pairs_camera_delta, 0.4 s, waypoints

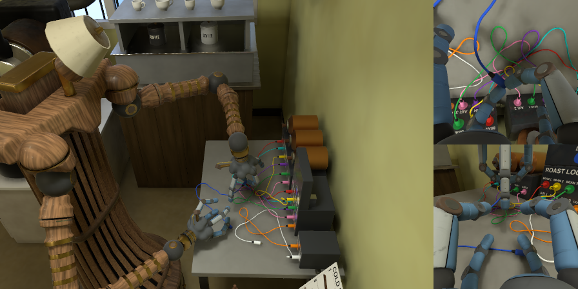R 18 294 1572, 68 -45 58, 53 85 5, 76, tips 0 -48 179, 48 0 179, 0 48 179, -48 0 179. L 141 173 1648, 19 65 74, -73 -41 55, 5, tips 0 11 161, 117 0 177, 0 -14 162, -115 0 177. Base. Camera 1328, -5 -77 -64

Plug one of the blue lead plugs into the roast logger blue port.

R: position x=+22 y=-20 z=+13 rotation rx=+1.8 ry=+0.9 rz=-1.4 grip=-13 thumb thumb_x=+0 thumb_y=+7 thumb_z=+0 index index_x=-8 index_y=+0 index_z=+0 middle middle_x=+0 middle_y=-8 middle_z=+0 ring ring_x=+8 ring_y=+0 ring_z=+0 | L: position x=+0 y=+0 z=+0 grip=-5 thumb thumb_x=+0 thumb_y=-22 thumb_z=-21 index index_x=+0 index_y=+0 index_z=+0 middle middle_x=+0 middle_y=+34 middle_z=-35 ring ring_x=+0 ring_y=+0 ring_z=+0 | base forward=+0 left=+0 turn_left=+0.0
